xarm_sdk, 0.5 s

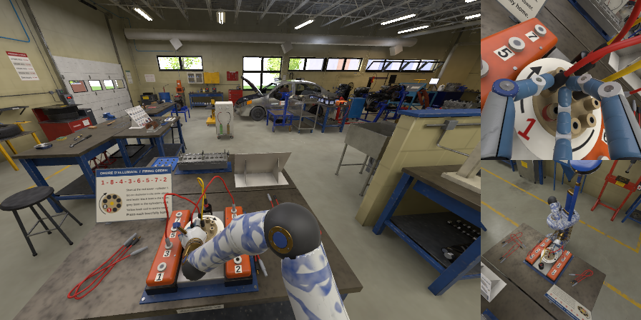R 447 490 172, 76 50 -42, 58 -81 7, 12, tips 0 -19 145, 11 9 144, -3 8 142. Base. Camera 28 174 752, 86 22 -46, 25 -97 0
arm.set_servo_cartesian([447.4, 490.1, 171.9, 170.9, -64.7, 43.5])
arm.set_gripper_position(71)
arm.move_thumb(0.0, -18.5, 144.8)
arm.move_index(11.2, 9.4, 144.3)
arm.move_middle(-3.4, 8.1, 141.8)
base.move(0.0, 0.0, 0.0)

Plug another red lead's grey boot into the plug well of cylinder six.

arm.set_servo_cartesian([432.1, 480.3, 187.2, 171.3, -65.2, 43.2])
arm.set_gripper_position(133)
arm.move_thumb(0.0, -21.0, 145.6)
arm.move_index(16.7, 11.1, 145.6)
arm.move_middle(-14.7, 11.5, 144.7)
base.move(0.0, 0.1, 0.0)
